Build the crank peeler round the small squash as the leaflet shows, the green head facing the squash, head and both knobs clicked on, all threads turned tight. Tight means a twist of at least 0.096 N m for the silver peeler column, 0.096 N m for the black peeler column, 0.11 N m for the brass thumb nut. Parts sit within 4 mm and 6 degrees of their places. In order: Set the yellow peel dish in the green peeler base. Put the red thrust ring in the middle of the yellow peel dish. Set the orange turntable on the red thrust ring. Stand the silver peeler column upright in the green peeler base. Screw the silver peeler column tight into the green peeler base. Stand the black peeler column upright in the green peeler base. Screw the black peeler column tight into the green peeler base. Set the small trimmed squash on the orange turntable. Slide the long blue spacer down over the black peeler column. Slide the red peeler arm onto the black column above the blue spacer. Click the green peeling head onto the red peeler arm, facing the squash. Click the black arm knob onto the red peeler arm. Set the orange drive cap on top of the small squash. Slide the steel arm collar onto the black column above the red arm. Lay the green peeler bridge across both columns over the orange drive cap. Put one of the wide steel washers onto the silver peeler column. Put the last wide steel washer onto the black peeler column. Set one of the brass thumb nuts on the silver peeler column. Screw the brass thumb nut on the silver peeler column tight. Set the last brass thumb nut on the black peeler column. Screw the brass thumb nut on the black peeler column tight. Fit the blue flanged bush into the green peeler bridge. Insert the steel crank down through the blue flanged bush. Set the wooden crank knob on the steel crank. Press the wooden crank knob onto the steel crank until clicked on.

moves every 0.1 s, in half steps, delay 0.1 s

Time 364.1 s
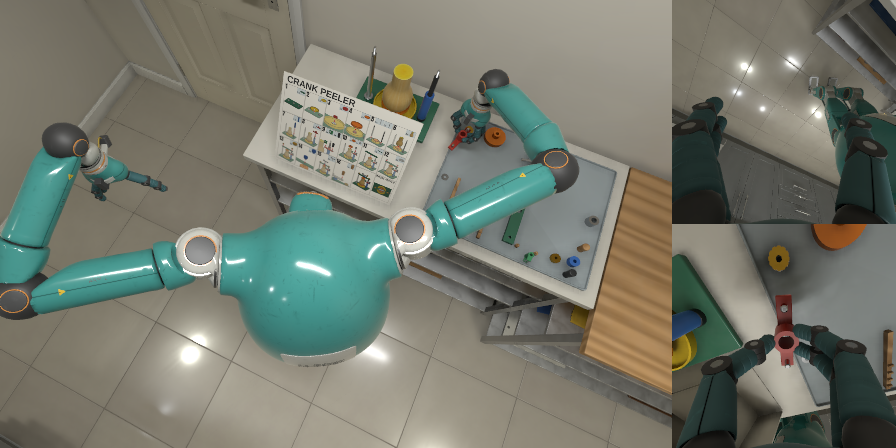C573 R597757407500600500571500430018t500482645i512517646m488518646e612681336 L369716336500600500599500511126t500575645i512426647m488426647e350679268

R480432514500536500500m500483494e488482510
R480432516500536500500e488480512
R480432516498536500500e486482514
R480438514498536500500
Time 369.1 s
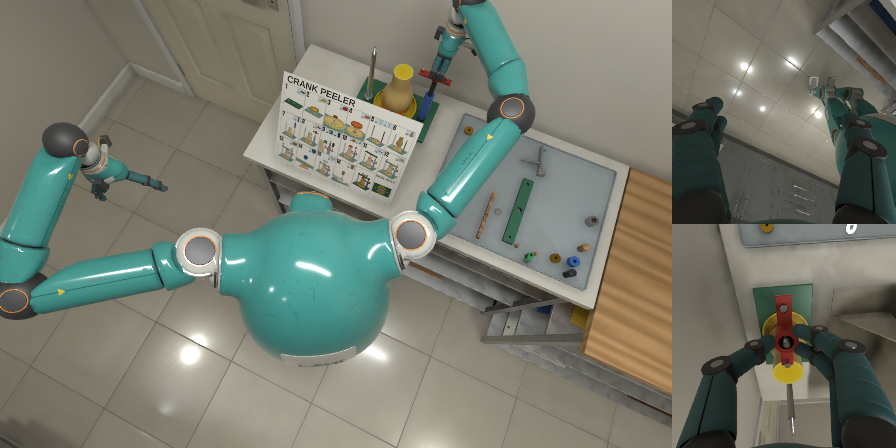C573 R571723436498600499458499409018t500482645i512517646m488518646e589671363 L369716336500600500599500511126t500575645i512426647m488426647e350678268

hold
R500520500
R500538500
R502552500
R502556500500500502500
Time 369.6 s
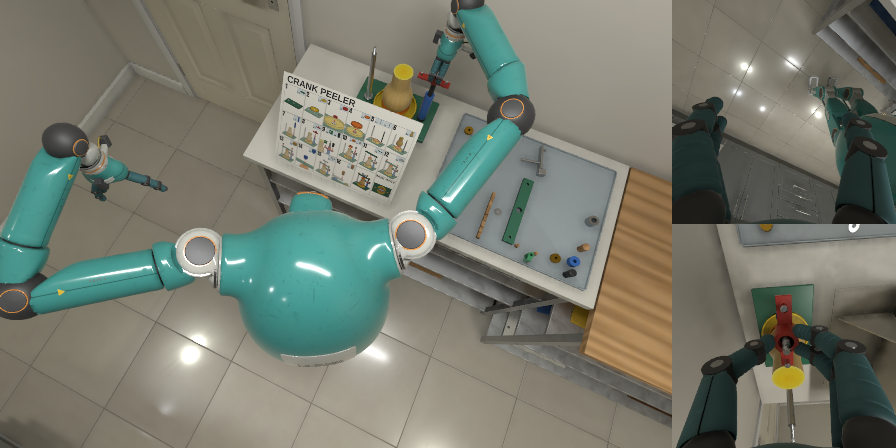C573 R571727436498600499458499409018t500482645i512517646m488518646e590673363 L369716336500600500599500511126t500575645i512426647m488426647e350678268

R500552500
R498540500
R500528500
R500518500
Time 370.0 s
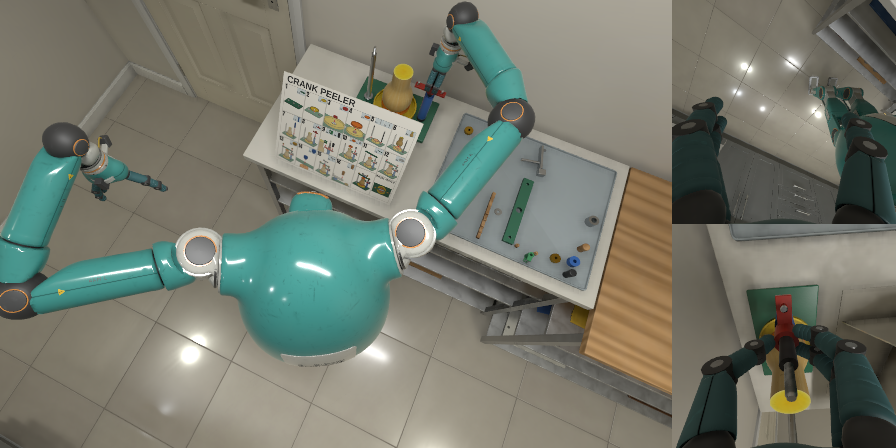C573 R571738436497600499458498409018t500482645i512517646m488518646e592676364 L369716336500600500599500511126t500575645i512426647m488426647e350678268

R500508500
hold
Rt500519492m500482493
hold
hold
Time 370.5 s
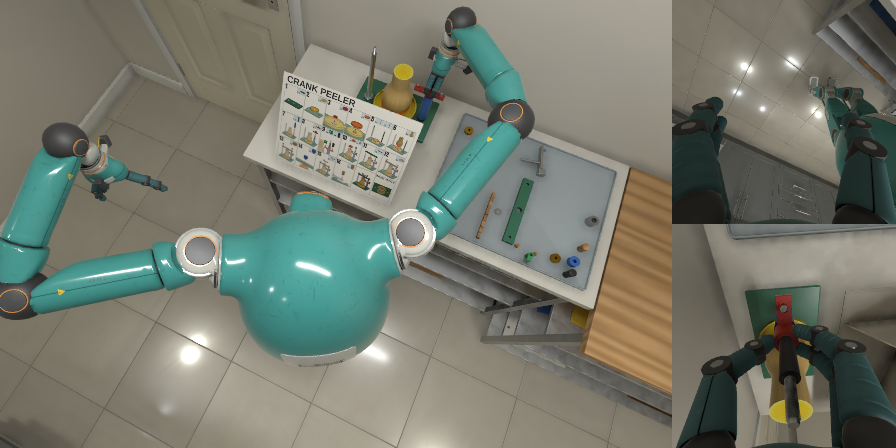C573 R571740435497600499458498409018t500482645i512517646m488518646e592677364 L369716336500600500599500511126t500575645i512426647m488426647e350678268

R500502500498498500500
R500504500
R500506500500500498500
R500504500
R500504500
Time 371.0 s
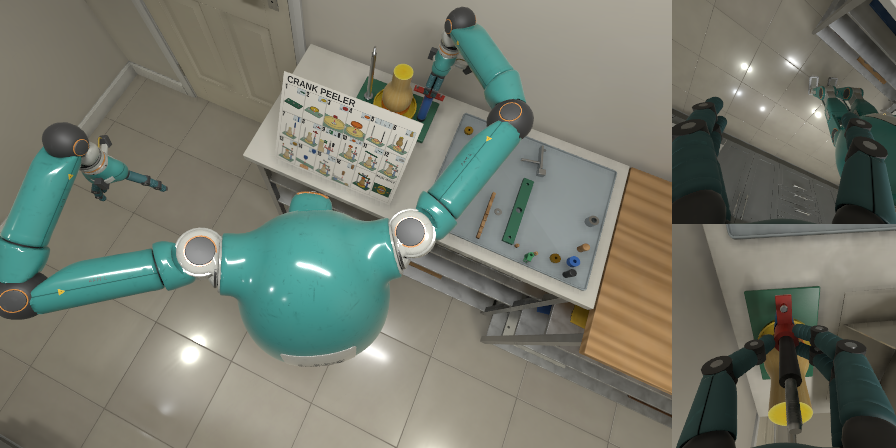C573 R571741435498600499459498409018t500482645i512517646m488518646e592678364 L369716336500600500599500511126t500575645i512426647m488426647e350678268

R500504500
R500506500
hold
R500508500
R500500500
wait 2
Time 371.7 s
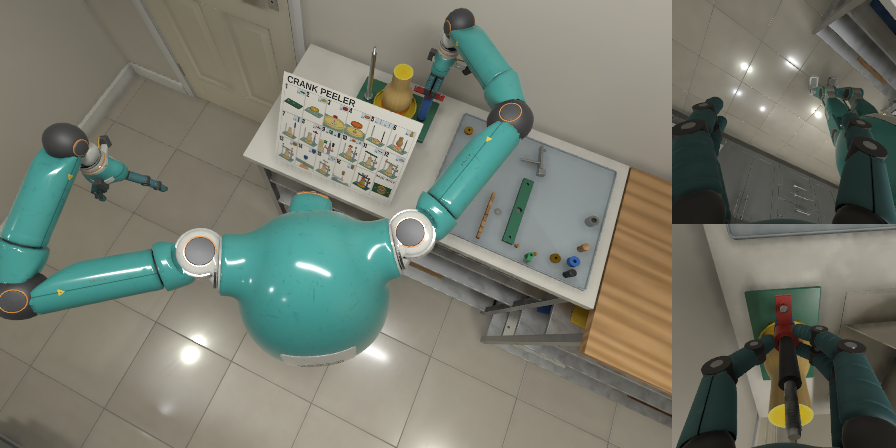C573 R571742435498600499459498409018t500482645i512517646m488517646e592678364 L369716336500600500599500511126t500575645i512426647m488426647e350678268

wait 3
Rt500510497i500492498m500491497
Rt500499500i500499500m500499500
Rt500499500i500501500m500501500
Rt500498500i500503500m500503500
Rt500497500i500504500m500504500
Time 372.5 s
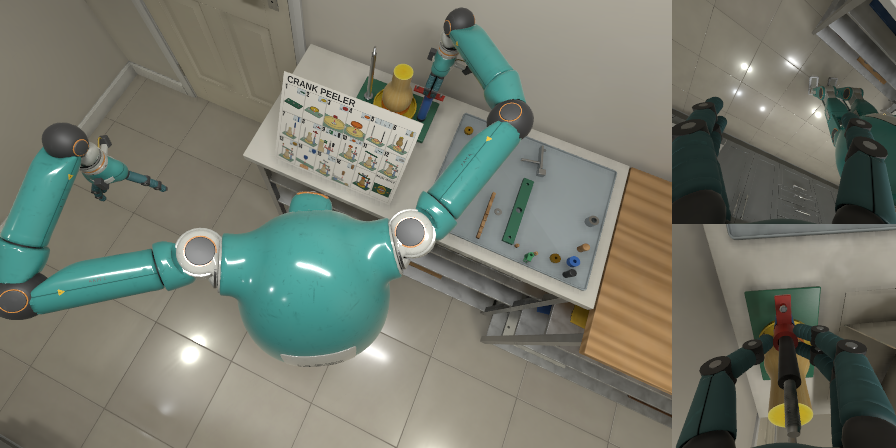C573 R571741435498600499459498409022t500480645i512519647m488519647e592678364 L369716336500600500599500511126t500575645i512426647m488426647e350678268

Rt500492500i500508500m500508500
Ri500508500m500508500
Ri500505500m500505500
hold
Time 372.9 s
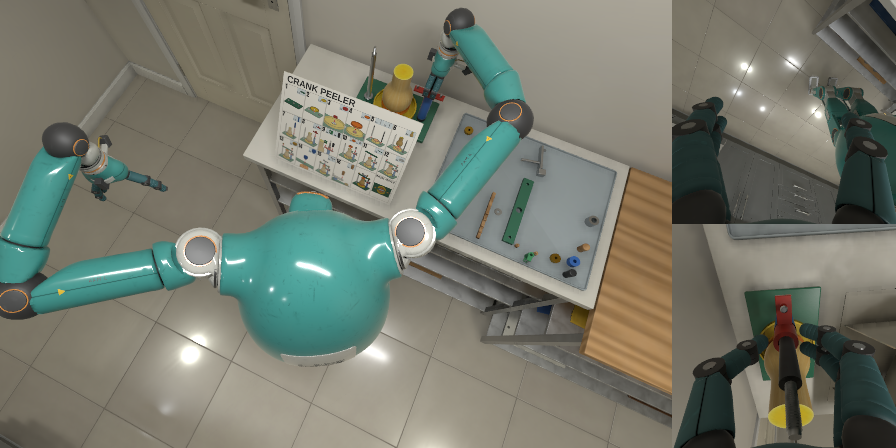C573 R571742435498600499459498409036t500473645i512526647m488527647e592678364 L369716336500600500599500511126t500575645i512426647m488426647e350678268

hold
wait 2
R500488500
R500468500
R502442500
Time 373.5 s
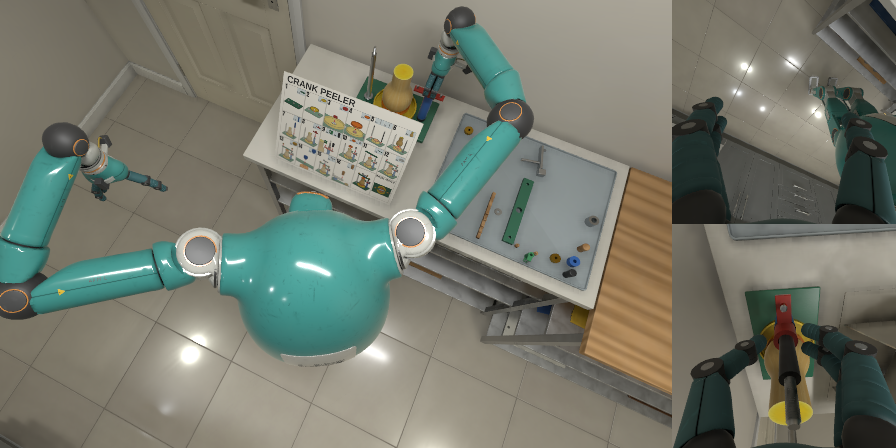C573 R571740435498600499459498409038t500472645i512527647m488527647e592677364 L369716336500600500599500511126t500575645i512426647m488426647e350678268

R502420500
R500412500
R500416500
R502428502
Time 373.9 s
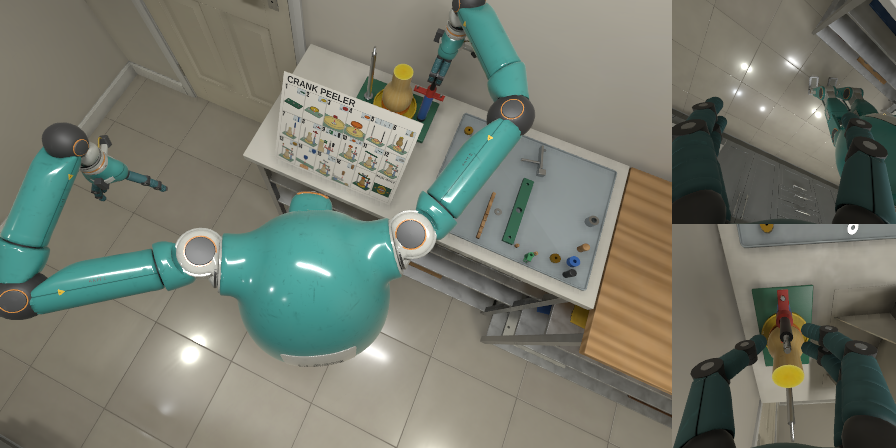C573 R571723435498600499458498409038t500472645i512527647m488527647e589673364 L369716336500600500599500511126t500575645i512426647m488426647e350678268

R502444500
R500462500
R500474500
R500486500
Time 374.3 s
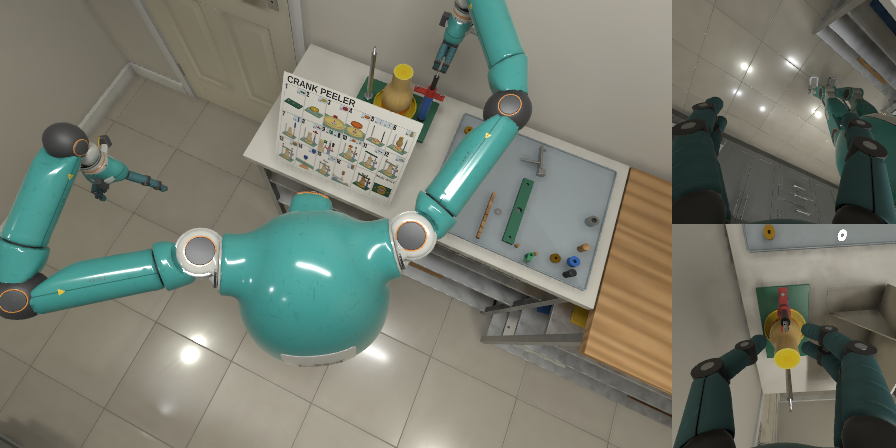C573 R571712436498600499458498409038t500472645i512527647m488527647e586669364 L369716336500600500599500511126t500575645i512426647m488426647e350678268

hold
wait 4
R500502502
hold
hold
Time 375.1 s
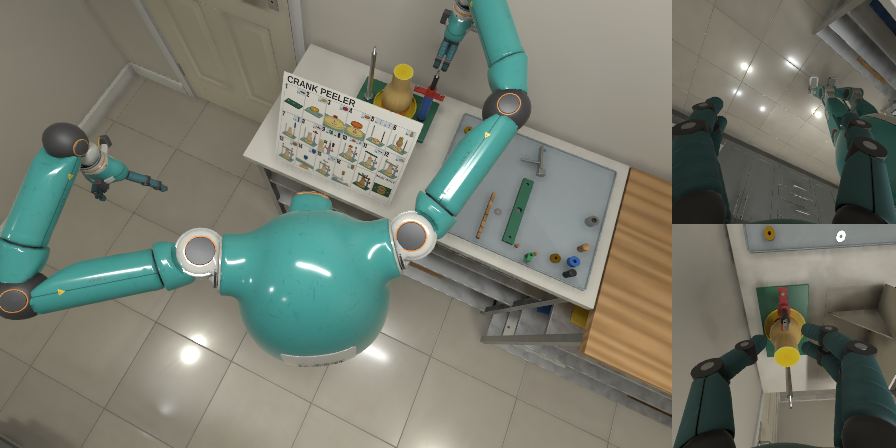C573 R571710436498600499458498409038t500472645i512527647m488527647e585668365 L369716336500600500599500511126t500575645i512426647m488426647e350678268

hold
B500500495
B500499482
B500499465
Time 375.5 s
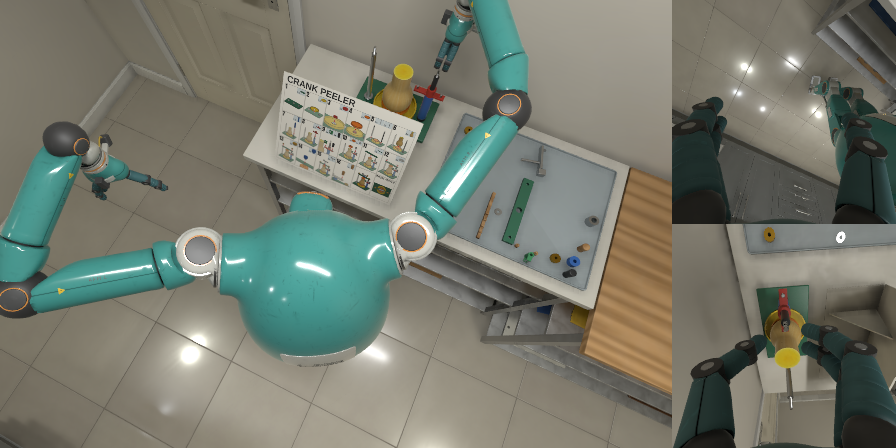C573 R573711435498600499457498410038t500472645i512527647m488527647e586668364 L370716338500600500599500510126t500575645i512426647m488426647e350678268

B500499450
B500498441
B500498441
B500498448
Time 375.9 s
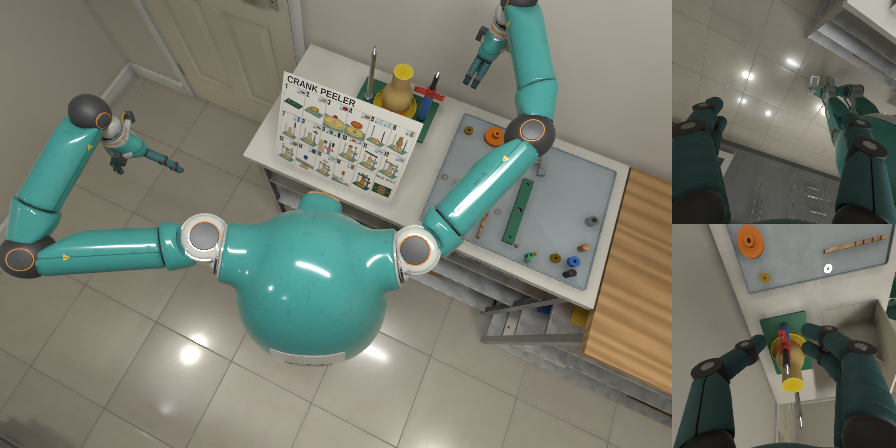C573 R595711419498600499444498417038t500472645i512527647m488527647e595668349 L379716355500600499600500495126t500575645i512426647m488426647e349678287

B500499462
B501499480
hold
hold
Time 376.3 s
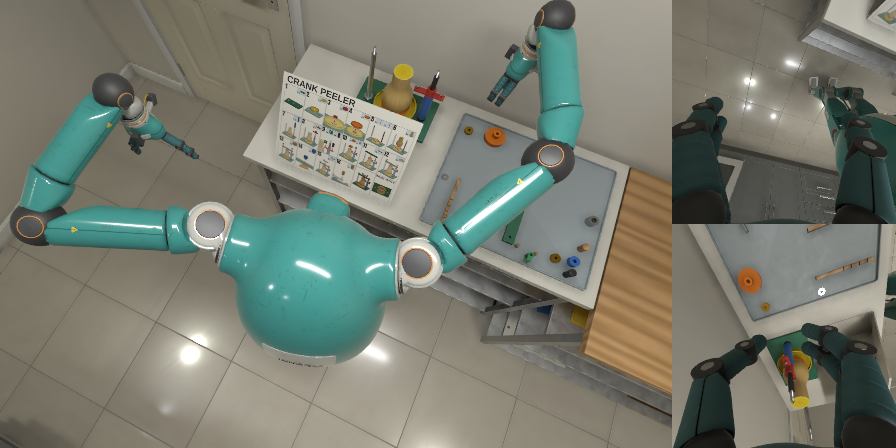C573 R607710408498600499436498423038t500472645i512527647m488527647e602668335 L386716365500600499599500485126t500575645i512426647m488426647e350678303

hold
hold
hold
hold
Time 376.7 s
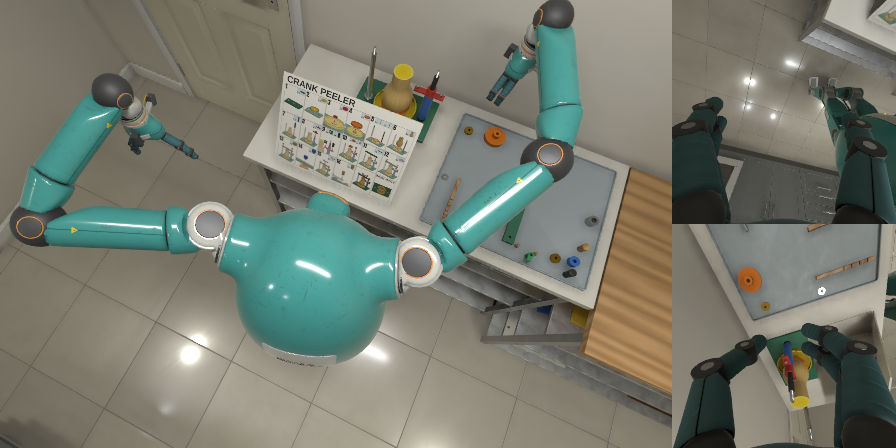C573 R607711408498600499436498423038t500472645i512527647m488527647e602668336 L386716364500600500599500485126t500575645i512426647m488426647e350678303

R504506492500504500500t500501500i500499500m500499500
R508512480500510500500t500504499i500497499m500496499
R516520464500520500500t500501500i500499500m500499500
R522526452500526500500
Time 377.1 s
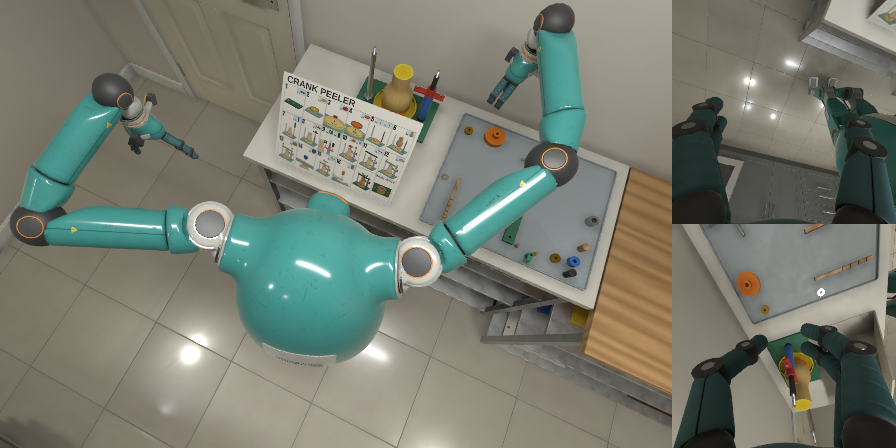C573 R608712405498600499432498426035t500474645i512525646m488526646e604668334 L386716364500600500599500485126t500575645i512426647m488426647e350678303

R526534440500532500500
R530538432500536500500
R532540430500536500500
R530540430498536500500
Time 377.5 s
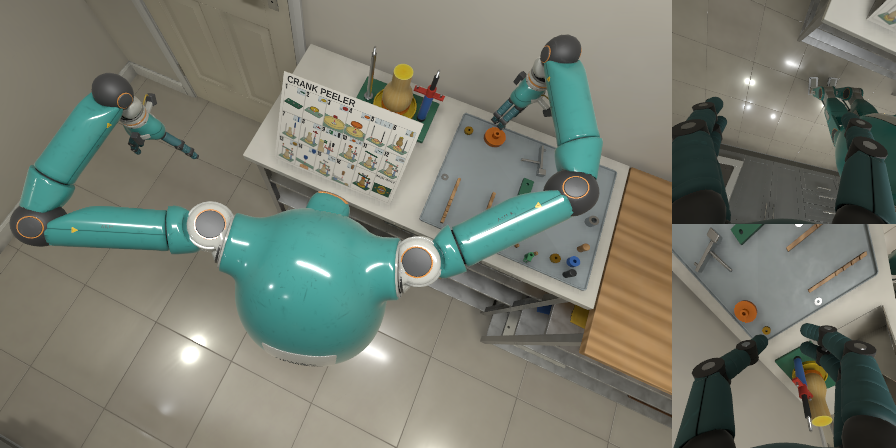C573 R614720392498600500416499445036t500473645i512526647m488526647e613671320 L386716364500600500599500485126t500575645i512426647m488426647e350678303

R530540430498538500500
R530538432500538500500
R530538432500538500500
R530540430500538500500
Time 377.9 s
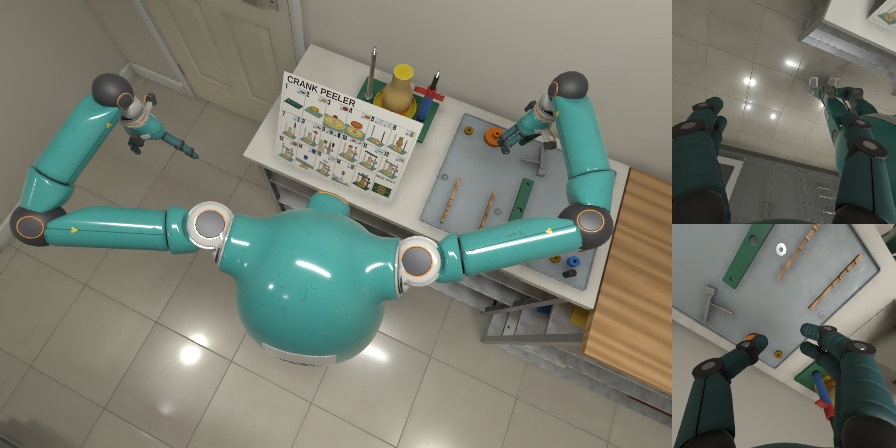C573 R621728377499600501404499471036t500473645i512526647m488526647e618674304 L386716364500600500599500485126t500575645i512426647m488426647e350678303

R530540430498536500500
R530538432498536500500
R530538432500538500500
R530540430500538500500
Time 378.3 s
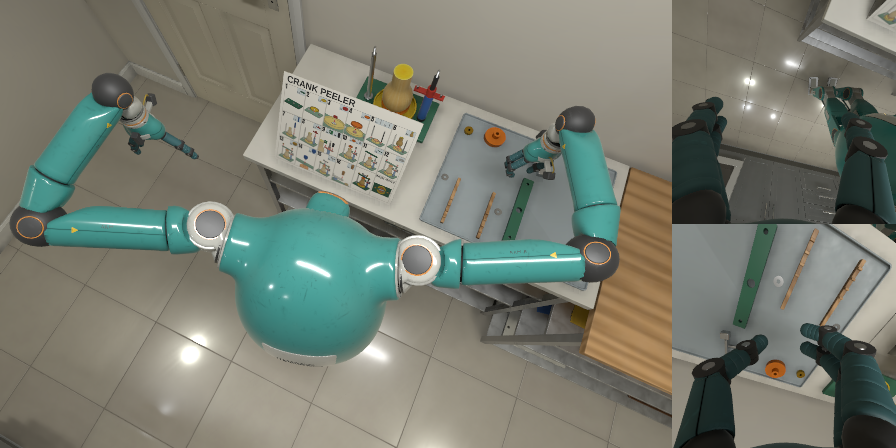C573 R628738360499600501400499503036t500473645i512526647m488526647e621679285 L386716364500600500599500485126t500575645i512426647m488426647e350678303

R532540430500536500500
R530540432500536502500e494518440
R530540432498538500500
R530538432498538500500
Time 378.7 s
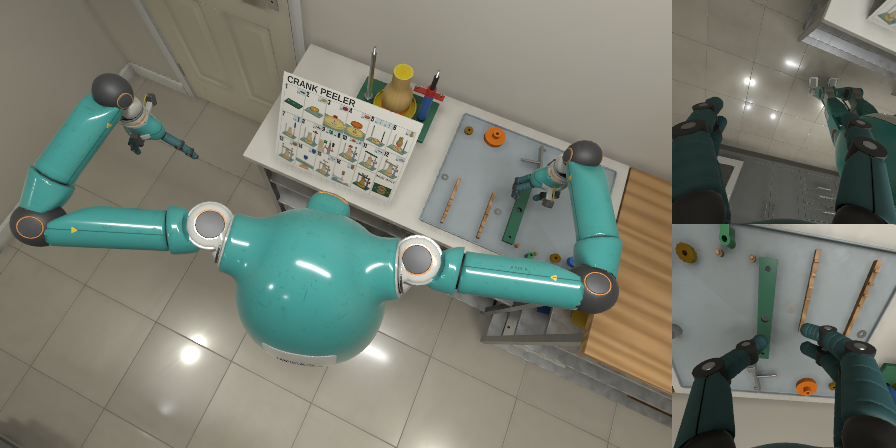C573 R634746346499600501404499527036t500473645i512526647m488526647e620681274 L386716364500600500599500485126t500575645i512426647m488426647e350678303

R530540430498536500500
R530540432500536500500
R530538432500538500500e482512450
R530538432500536500500e482512454
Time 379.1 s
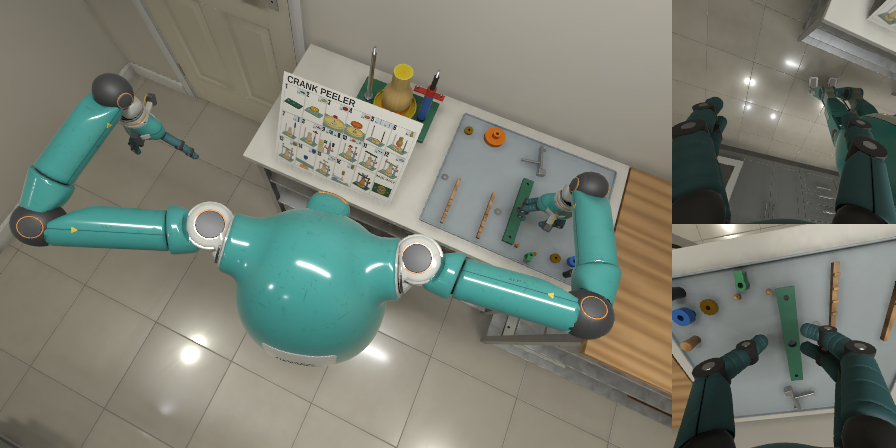C573 R641754331500600501415499553036t500473645i512526647m488526647e617684263 L386716364500600500599500485126t500575645i512426647m488426647e350678303

R528536438500534500500e484508462
R524530446498530500500e486504470
R520526456498524500500e490504478
R514518468500516500500
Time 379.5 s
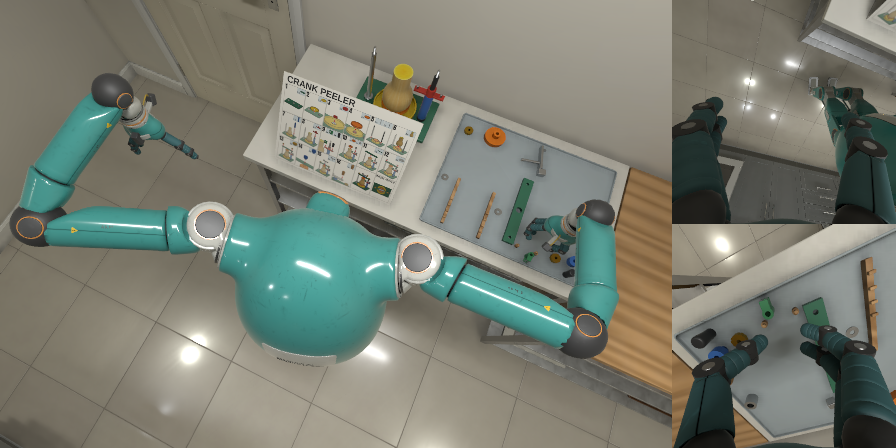C573 R646762318500600500430500572036t500473645i512526647m488526647e613686254 L386716364500600500599500485126t500575645i512426647m488426647e350678303

R508510480500510500500
R504508488500506500500
R504504494500504498500
R504502494500504498500
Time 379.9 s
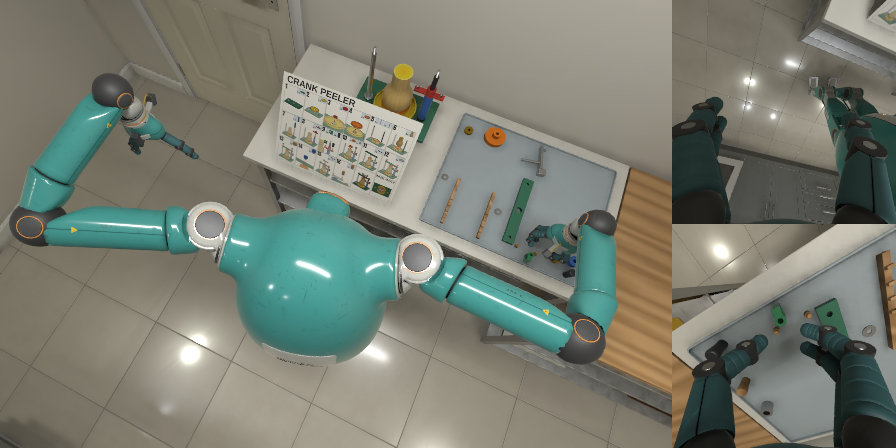C573 R648764314500600501436499577036t500473645i512526647m488526647e612686251 L386716364500600499599500485126t500575645i512426647m488426647e350678303

R502502494500504500500
R502504494
hold
hold
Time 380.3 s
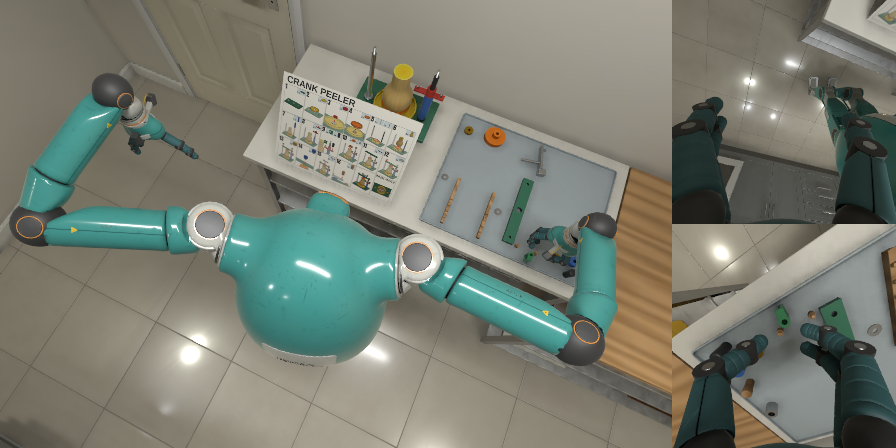C573 R649765313500600501438500578036t500473645i512526647m488526647e612686251 L386716364500600500599500485126t500575645i512426647m488426647e350678303

R500500500
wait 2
R498520496498500500500
R496542494
R496548496e506488516
R498544500
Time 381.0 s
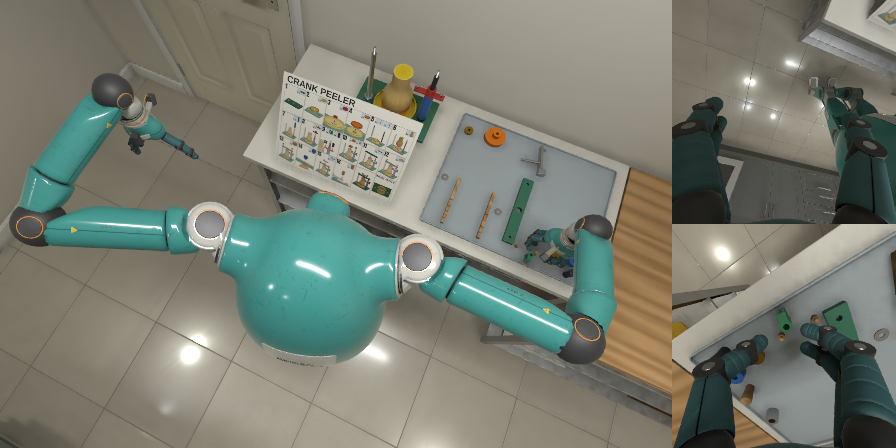C573 R648769312500600499437500578036t500473645i512526647m488526647e612686252 L386716364500600500599500485126t500575645i512426647m488426647e350678303

R500536500
R500526500
R500514500e502492510
R500504500
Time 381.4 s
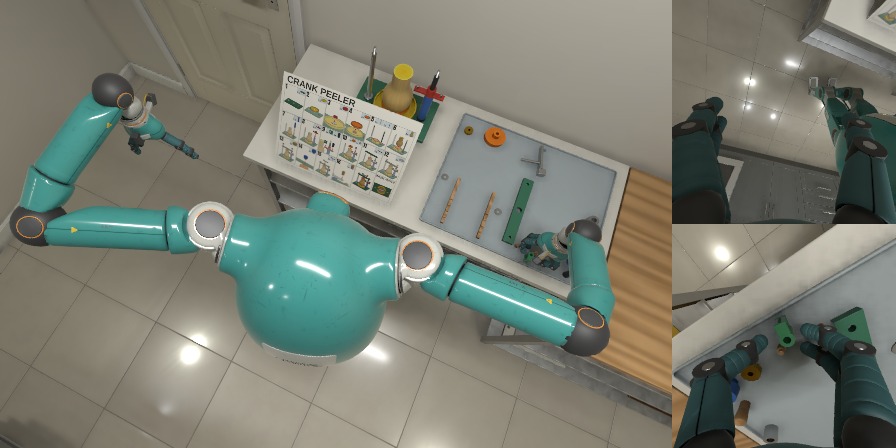C573 R648777312500600499437500578036t500473645i512526647m488526647e614684255 L386716364500600500599500485126t500575645i512426647m488426647e350678303

hold
hold
Rt500504500i500496500m500495500
Rt500505500i500495500
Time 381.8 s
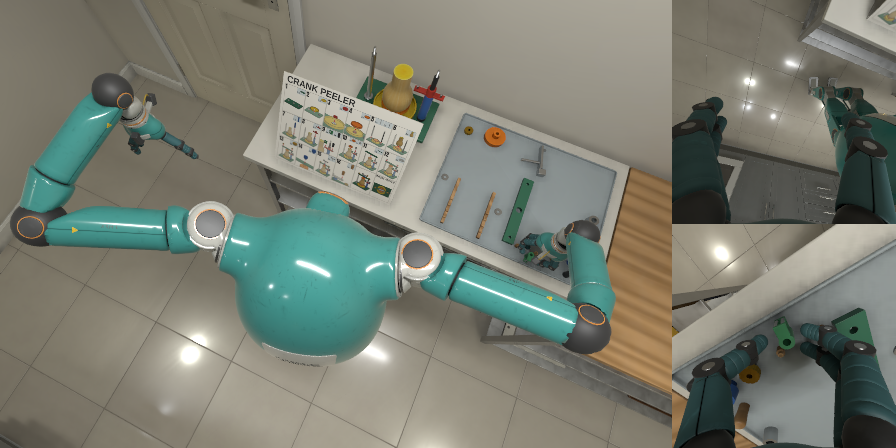C573 R648777312500600500437500578036t500473645i512526647m488526647e614683256 L386716364500600500599500485126t500575645i512426647m488426647e350678303

Ri500495500m500495500
Rt500505500i500495500m500495500
Rt500504500i500495500m500495500
Rt500504500i500495500m500495500
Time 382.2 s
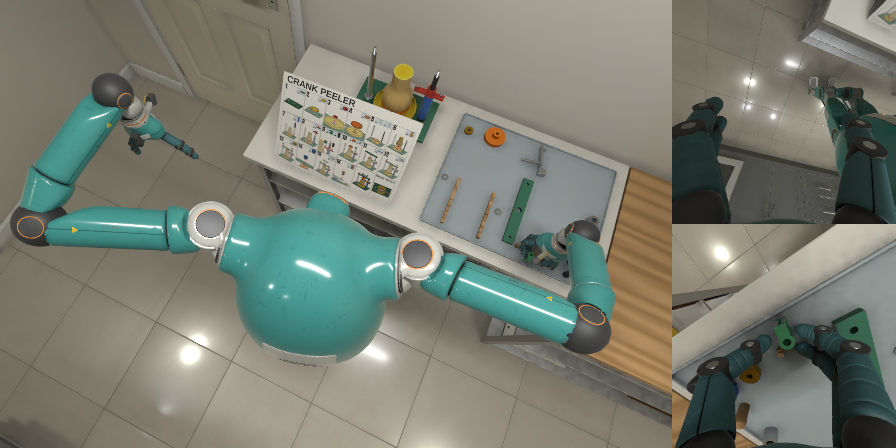C573 R648778312500600500437500578025t500478645i512521647m488521647e614683256 L386716364500600500599500485126t500575645i512426647m488426647e350678303

Rt500504500i500495500m500495500
Rt500504500i500495500m500495500
Rt500504500i500495500m500495500
Rt500504500i500495500m500494500
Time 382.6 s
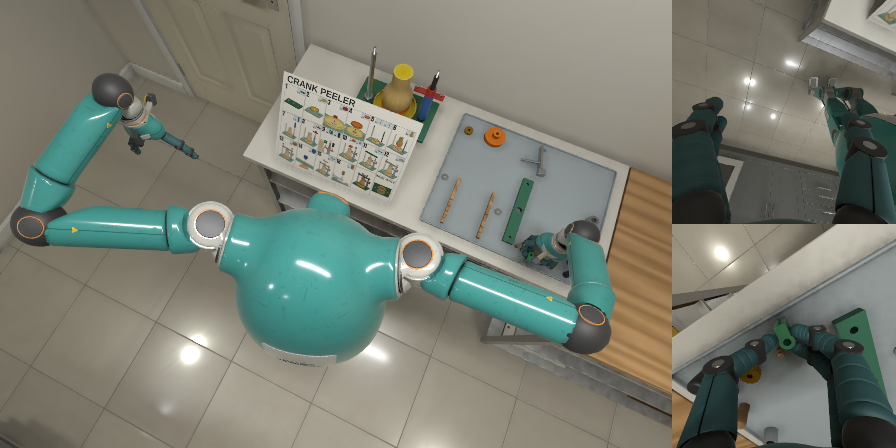C573 R648778312500600500437500578014t500483645i512515647m488515647e614683256 L386716364500600500599500485126t500575645i512426647m488426647e350678303

Rt500504500i500495500m500494500
Rt500499500i500499500m500494500
Rt500506498i500495498m500496498
Rt500513494i500491495m500492495
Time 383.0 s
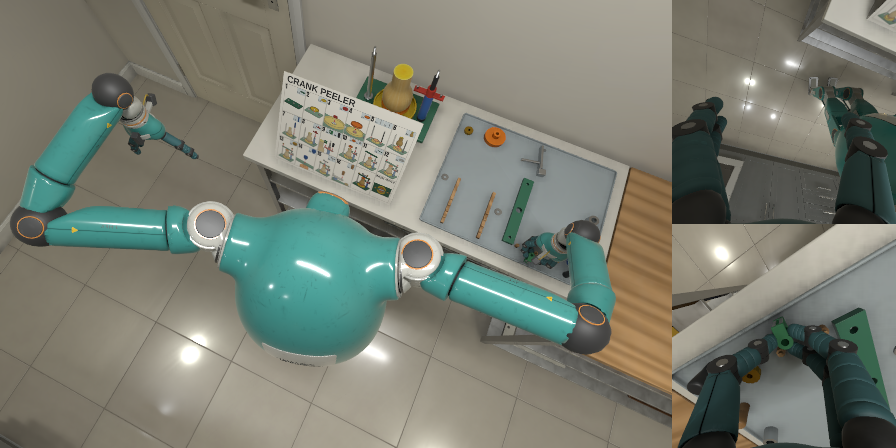C573 R648777312500600500437500578009t500485646i512512647m488510648e614683256 L386716364500600500599500485126t500575645i512426647m488426647e350678303

R500498500i500491496m500493496
R500478500
R500454500t500512495i500491497m500491497
R500444500
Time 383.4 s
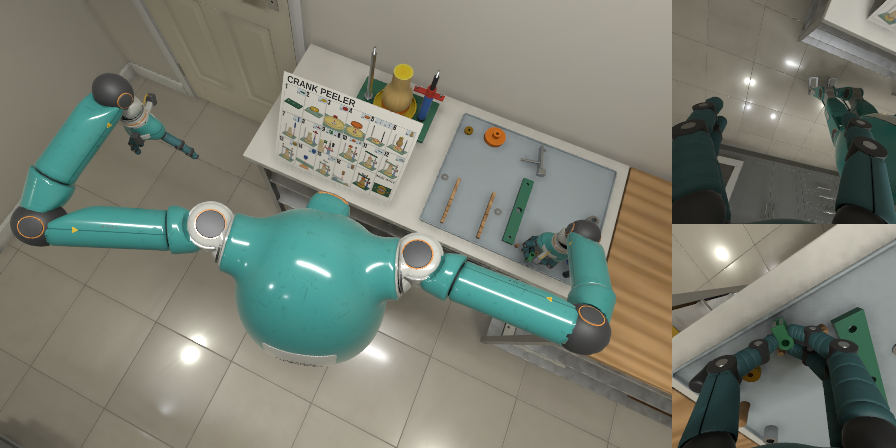C573 R648776312500600500437500578006t500487645i512511646m488510646e613683255 L386716364500600499599500485126t500575645i512426647m488426647e350678303

R500448500500498500500t500512495i500490496m500491496e492500482
R502462500m500490496e494502488
R502476500t500513495e496500494
R500490500i500489496
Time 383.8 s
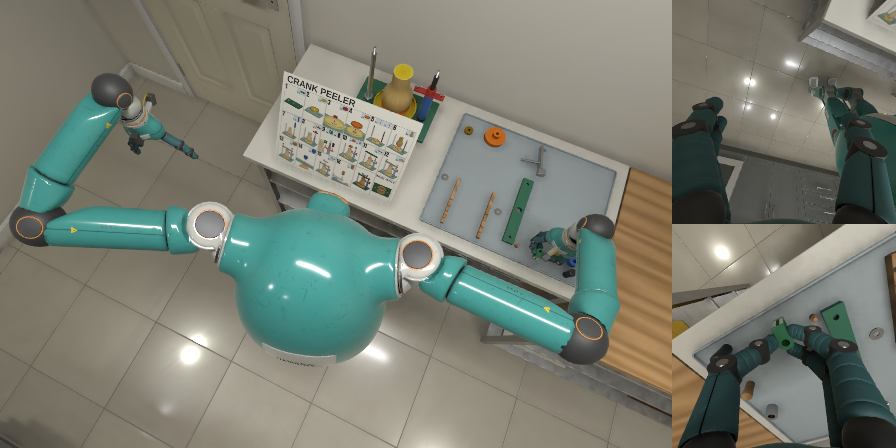C573 R648765312500600500437500578006t500487645i512511646m488510647e611683251 L386716364500600500599500485126t500575645i512426647m488426647e350678303

R500494502t500513494
Rt500514494
Ri500488495m500489495
hold
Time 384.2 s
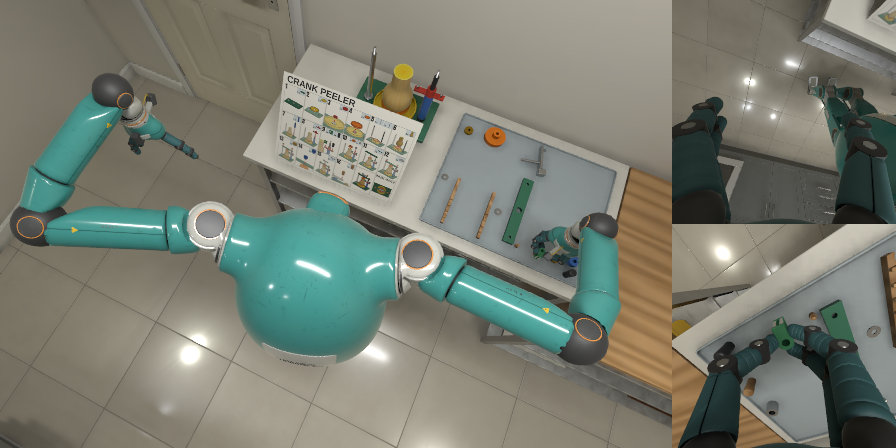C573 R648763312500600500437500578006t500487645i512511647m488510647e611683251 L386716364500600500599500485126t500575645i512426647m488426647e350678303

Rt500515493m500488495 B501505500
B504514500
Ri500487495 B506521499
B506524499
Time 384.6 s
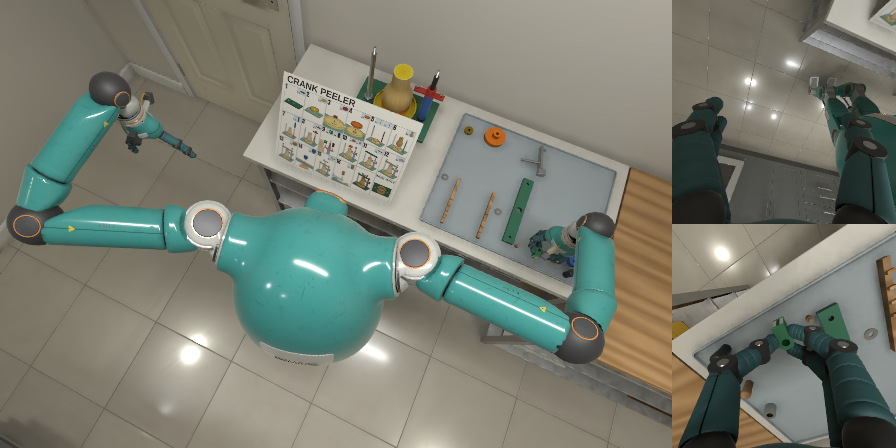C573 R645764313500600500437500578006t500488645i512511647m488510646e608683252 L383715366500600500599500485126t500575645i512426647m488426647e347678304

Rt500516492i500487494 B505521499
B504513499
hold
hold
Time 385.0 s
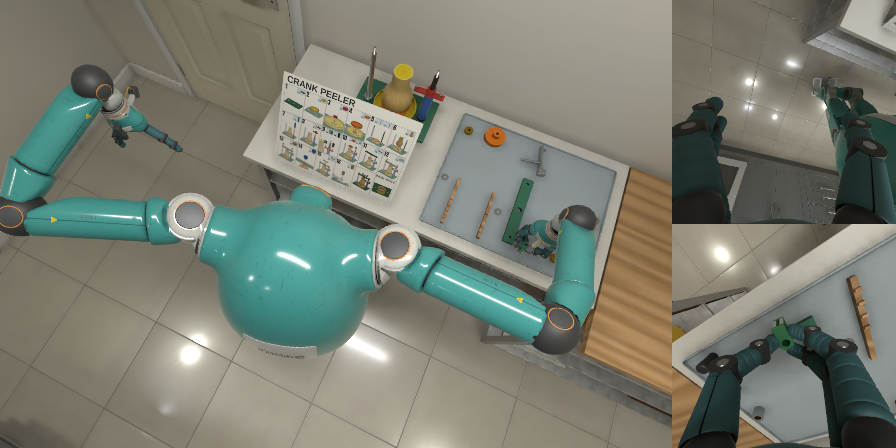C573 R637763316501600500437501578005t500488645i512511646m488510646e600683255 L375716370500600499599499485126t500575645i512426647m488426647e339678308

hold
hold
hold
hold
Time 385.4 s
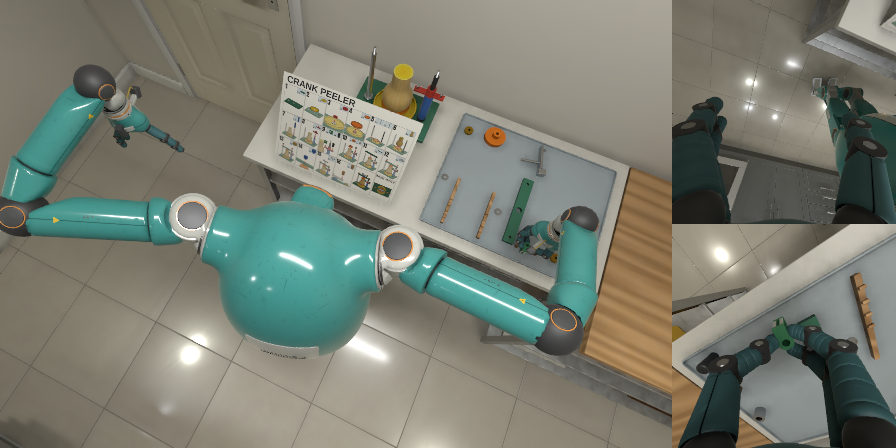C573 R638763316500600500437500578005t500488645i512511646m488510647e600683255 L376716369500600500599500485126t500575645i512426647m488426647e339678308

hold
R498498504500496500500
R494496508500490500500
R494494510500488500500
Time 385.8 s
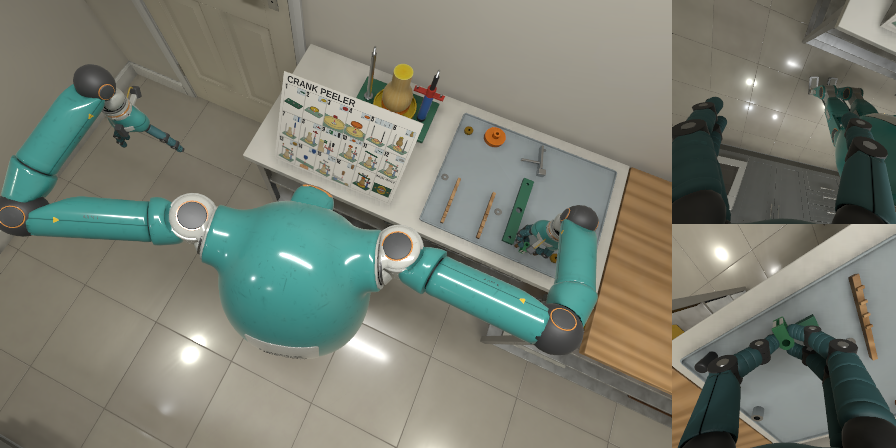C573 R637763317500600500435500576005t500488645i512511646m488510647e600683255 L376716369500600500599500485126t500575645i512426647m488426647e339678308

R494494512500488500500
R490492516500482500500
R486490520500476500500
R484488526500470500500
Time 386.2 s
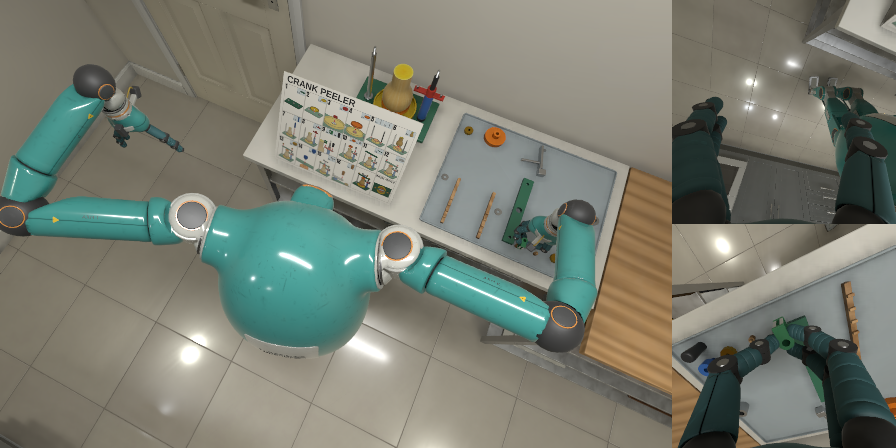C573 R636761320500600500426500568005t500488645i512511646m488510647e601682257 L376716369500600500599500485126t500575645i512426647m488426647e339678308

R480486532500466500500
R478482534500462500500e508504512
R480482532500462500500e508506512
R480484534502462500500
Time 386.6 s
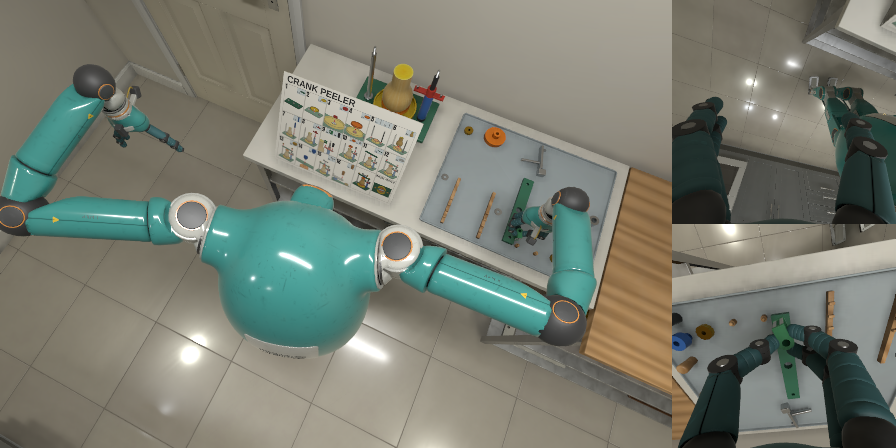C573 R631758327500600500411500546005t500488645i512511646m488510647e602682259 L376716369500600500599500485126t500575645i512426647m488426647e339678308

R478484534500462500500
R478484532500462500500
R480484532500462500500
R480484534500462500500
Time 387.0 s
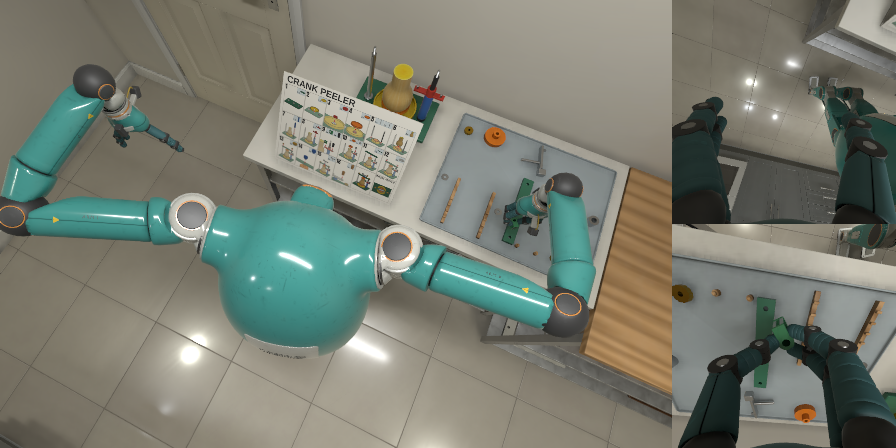C573 R627755334500600500402500519005t500488645i512511646m488510647e604682263 L376716369500600500599500485126t500575645i512426647m488426647e339678308

R478484534500462500500
R478484534500462500500
R480484534500462500500
R480482534502462500500
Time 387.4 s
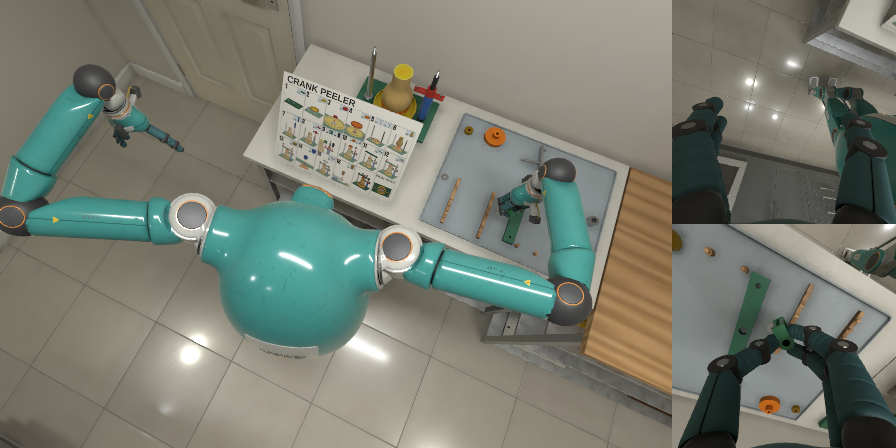C573 R622751341501600500401500490005t500488645i512511646m488510647e606681268 L376716369500600500599500485126t500575645i512426647m488426647e339678308

R478482532502462500500
R478484532500464500500
R480484534500464500500
R480484534500462500500
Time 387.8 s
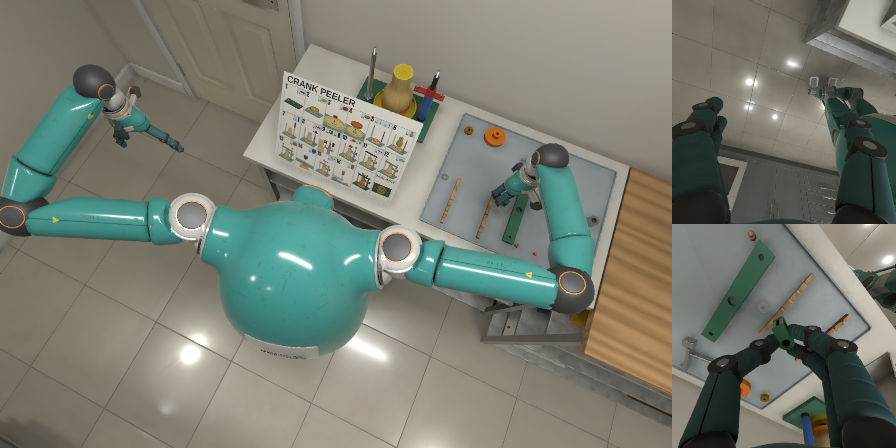C573 R617747349500600500407500462005t500488645i512511646m488510647e608681274 L376716369500600500599500485126t500575645i512426647m488426647e339678308

R478484532500462500500
R478484532500462500500
R480482534500462500500
R480484534500462500500
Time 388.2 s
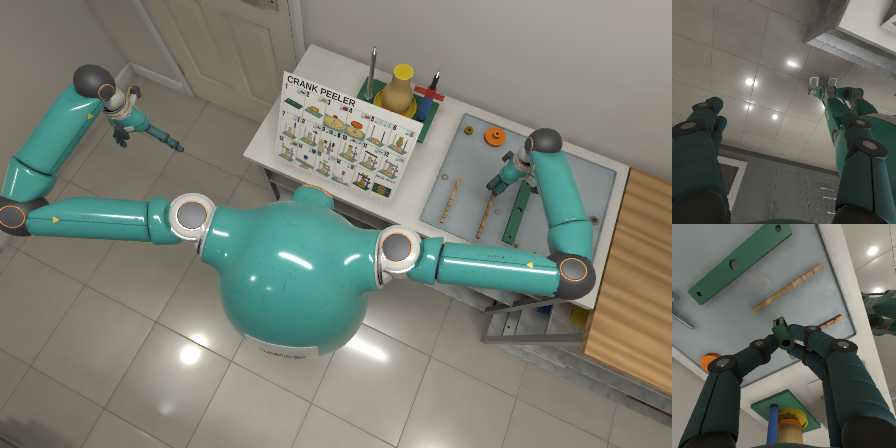C573 R613744356500600500422500437005t500488645i512511646m488510647e609680280 L376716369500600500599500485126t500575645i512426647m488426647e339678308

R480484534500462500500
R478484534502462500500
R478484532500464500500
R480482532500462500500
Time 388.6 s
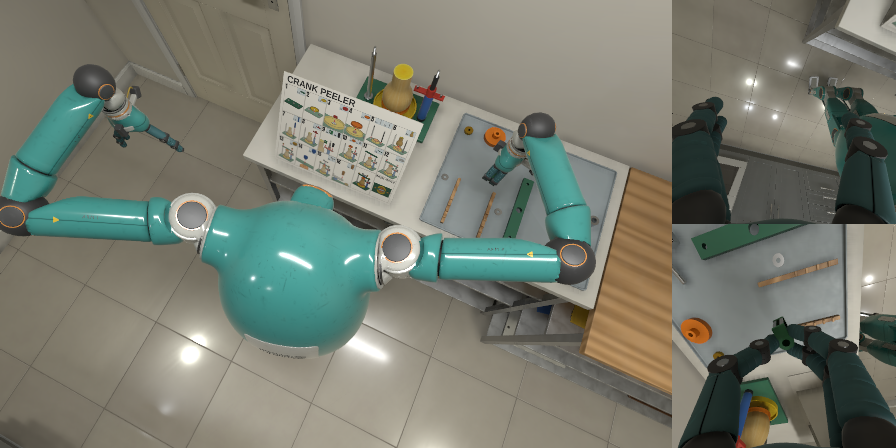C573 R608740363500600500444501417005t500488645i512511646m488510647e610679288 L376716369500600500599500485126t500575645i512426647m488426647e339678308

R480484534500462500500
R480484534500462500500t500515493i500486494m500487494
R478484534500462500500
R478484534502462500500e494488534
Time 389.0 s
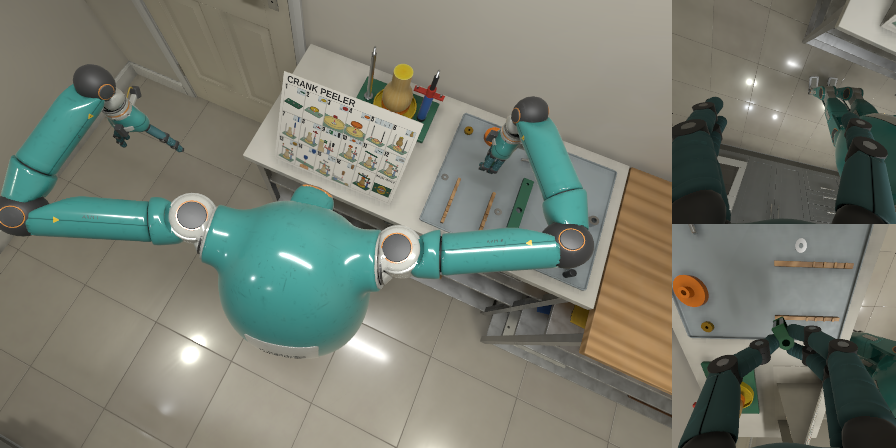C573 R603737371500600500470500405005t500488645i512511646m488510646e610678295 L376716369500600500599500485126t500575645i512426647m488426647e339678308

R480484534502462500500
R478482532500462500500
R478484532500462500500
R480484534500462500500
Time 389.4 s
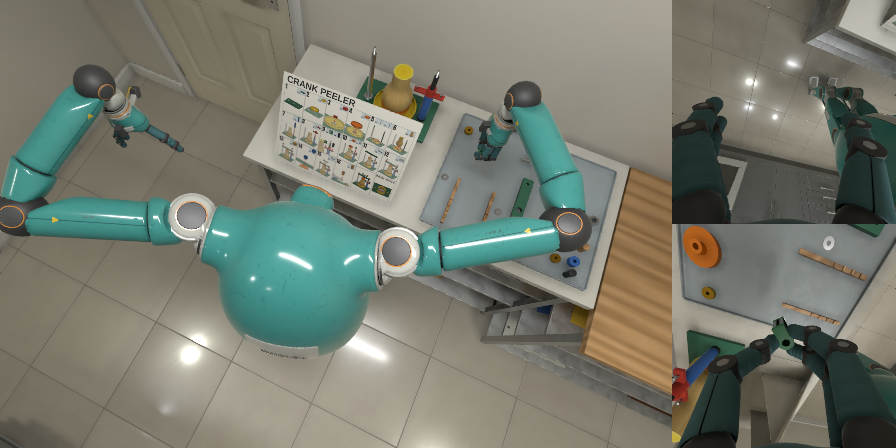C573 R599733378500600500498500400005t500488645i512511646m488509646e609676303 L376716369500600499599500485126t500575645i512426647m488426647e339678308

R480484534500462500500
R478484534500464500500
R478482534502462500500
R478482534502462500500
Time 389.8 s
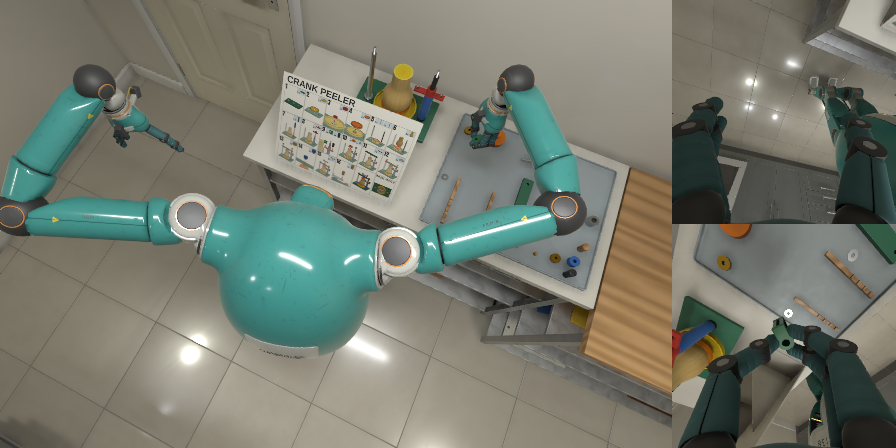C573 R594729386500600500527500404005t500488645i512511646m488509646e608675311 L376716369500600500599500485126t500575645i512426647m488426647e339678308

R480484532500462500500
R480484532500462500500
R478484534500462500500
R478484534500462500500
